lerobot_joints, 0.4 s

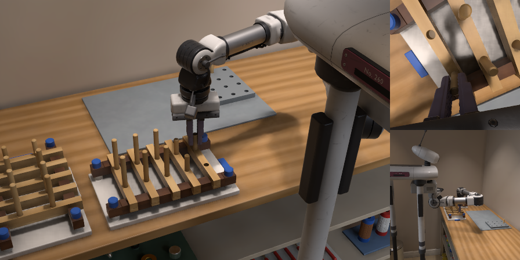R joints 26 96 -86 131 -83 90 -59, 518 233 89, 0 0 -100, 27 96 0, 11. Torso joints 654. Base. Camera -469 652 855, 76 -32 -57, -39 -92 0
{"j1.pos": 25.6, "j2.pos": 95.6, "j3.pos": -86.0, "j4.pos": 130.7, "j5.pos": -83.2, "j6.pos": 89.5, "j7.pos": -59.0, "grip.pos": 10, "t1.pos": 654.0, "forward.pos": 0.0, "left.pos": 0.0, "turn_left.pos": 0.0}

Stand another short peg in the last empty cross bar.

{"j1.pos": 25.6, "j2.pos": 95.5, "j3.pos": -86.4, "j4.pos": 130.7, "j5.pos": -83.7, "j6.pos": 89.3, "j7.pos": -59.0, "grip.pos": 26, "t1.pos": 654.0, "forward.pos": 0.0, "left.pos": 0.1, "turn_left.pos": 0.0}
